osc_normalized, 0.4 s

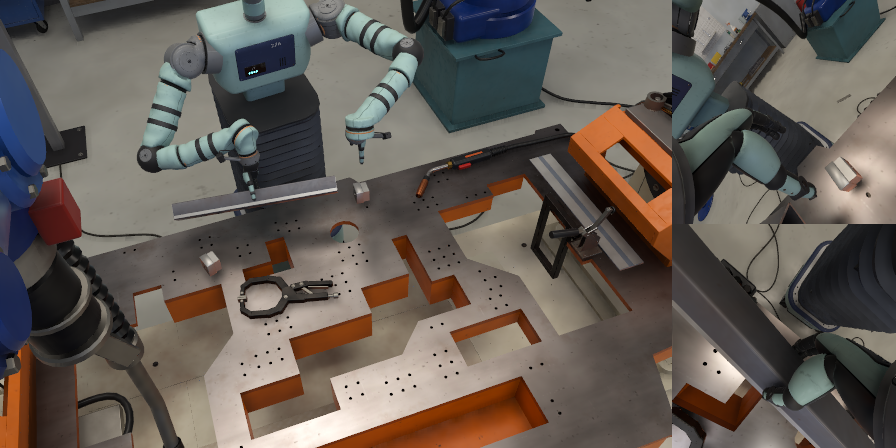R 416 -176 121, 77 -13 -63, -60 19 -78, 43, tips 14 18 104, 17 74 105, 4 74 106. L 450 156 204, 0 0 -100, 98 -18 0, 75, tips 13 4 104, 18 -83 106, 3 -83 105. Base. Camera 1731 -369 1435, -63 21 -75, 39 92 -6

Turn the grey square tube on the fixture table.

[-0.014, -0.009, -0.102, 0.003, 0.002, 0.299, 0.29, 0.000, 0.000, 0.000, 0.000, 0.000, 0.000, 0.000, 0.000, 0.000, 0.000, 0.000, 0.000, 0.000, 0.000, 0.000, -0.85, 0.000, 0.000, 0.000, 0.000, 0.000, 0.000, 0.000, 0.000, 0.000, 0.000, 0.000, 0.000]
